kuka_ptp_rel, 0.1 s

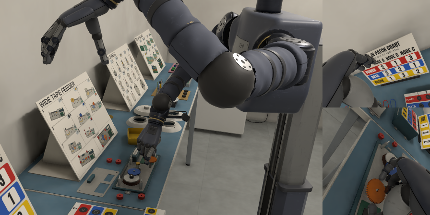R joints 21 58 -68 117 43 -35 -12, 342 -151 31, 8 -3 -100, 36 93 0, 32, tips 15 15 108, 16 79 108, 6 44 65, -10 41 58, -22 40 52. L joints 92 51 -58 103 70 -98 44, 560 254 503, 0 0 -100, -100 0 0, 96, tips 15 12 123, 21 -106 124, 4 -106 125, -13 -107 122, -28 -104 102. Torso joints 861. Base. Camera 475 1068 699, -12 -93 -35, -99 10 7

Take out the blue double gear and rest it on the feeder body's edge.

R: GRIP(31.8)
R: SET_middle({middle_x 0.0, middle_y -0.7, middle_z 1.3})
R: SET_ring({ring_x 0.1, ring_y -1.1, ring_z -0.7})
